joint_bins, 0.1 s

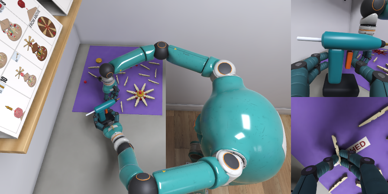R joints 114 45 -77 63 -87 89 -22, 642 -134 17, 2 0 -100, -41 -91 -1, 1, tips 0 -10 145, 12 7 147, -12 9 146. L joints 133 61 -130 111 -54 -42 -109, 630 27 115, 67 -74 -8, -74 -67 -1, 46, tips 0 33 146, 12 -31 147, -12 -31 147. Torso joints 382. Base. Camera 311 537 1067, 11 -56 -82, -98 -19 -1

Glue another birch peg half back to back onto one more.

131 130 129 130 130 132 129 0 128 128 128 128 128 128 128 128 128 128 128 128 128 128 128 128 64 128 128 128 128 128 128 128 128 128 128 128 128 128
